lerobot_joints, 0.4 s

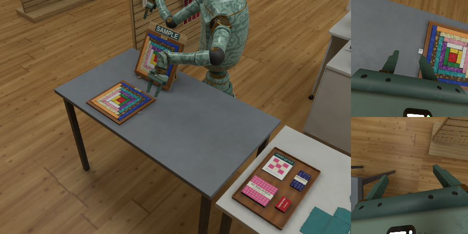R joints 59 -5 55 99 97 130 93, 492 -516 154, 33 -19 -93, -43 -90 3, 110. L joints 114 80 -119 110 82 -83 -73, 479 507 161, 36 35 -86, 70 -71 1, 51. Torso joints 338. Base. Camera 459 1989 1313, -6 -74 -67, -100 7 0
{"right_j1.pos": 58.6, "right_j2.pos": -4.5, "right_j3.pos": 54.7, "right_j4.pos": 99.3, "right_j5.pos": 97.2, "right_j6.pos": 129.5, "right_j7.pos": 92.6, "right_grip.pos": 100, "left_j1.pos": 113.6, "left_j2.pos": 79.9, "left_j3.pos": -119.3, "left_j4.pos": 109.5, "left_j5.pos": 81.6, "left_j6.pos": -83.4, "left_j7.pos": -73.3, "left_grip.pos": 47, "t1.pos": 337.7, "forward.pos": 0.0, "left.pos": 0.0, "turn_left.pos": 0.0}

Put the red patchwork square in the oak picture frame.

{"done": true}
